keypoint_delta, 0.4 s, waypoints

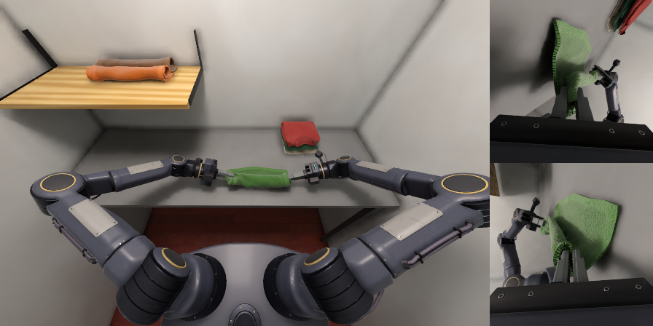R 196 606 389, -93 37 1, 37 92 16, 5. L -64 605 392, 93 37 0, 34 -86 38, 12. Base. Head 0 52. Camera 1468, 0 79 61, 100 0 0

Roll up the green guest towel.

R501500500502504510498494490 L499500500495511511507484490 B500500500 E501499
